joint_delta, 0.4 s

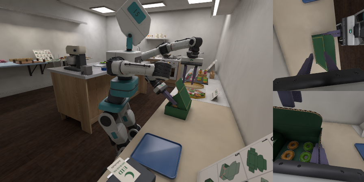R joints 94 20 -113 132 38 -108 132, 452 -122 924, 77 -23 -59, -30 -95 -2, 2. L joints 113 -10 -99 43 114 -98 -53, 521 -56 1067, -1 0 -100, -96 27 1, 46. Torso joints 338. Base. Camera 374 -955 1290, -22 91 -34, 97 25 4

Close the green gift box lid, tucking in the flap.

R500502501497505504497498 L504554498621505534555500 B500500500
